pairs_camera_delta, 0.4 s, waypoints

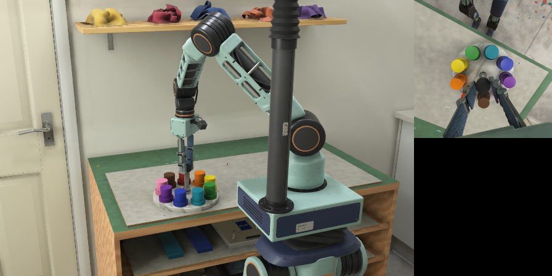R -73 98 1643, 1 95 31, -47 28 -84, 36. Base. Camera 1607, 0 -95 -32

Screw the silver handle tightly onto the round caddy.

position x=+0 y=-1 z=+2 rotation rx=-0.1 ry=-21.4 rz=-7.2 grip=+15 | base forward=+0 left=+0 turn_left=+0.0
